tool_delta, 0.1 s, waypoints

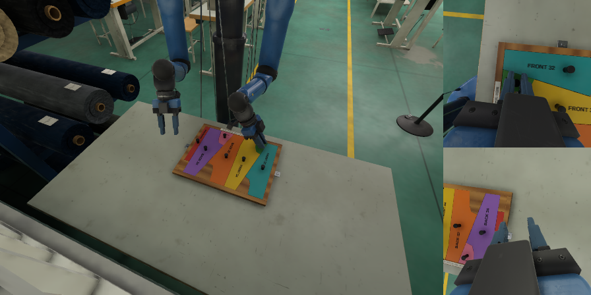R -211 557 557, 0 87 -50, -100 3 5, 42. L 164 644 566, 49 86 -15, -43 9 -90, 14. Base. Camera 684, -1 76 65, 100 1 0

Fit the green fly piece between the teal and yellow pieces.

R500499500500501500500 L498499503493500496486 B500500500
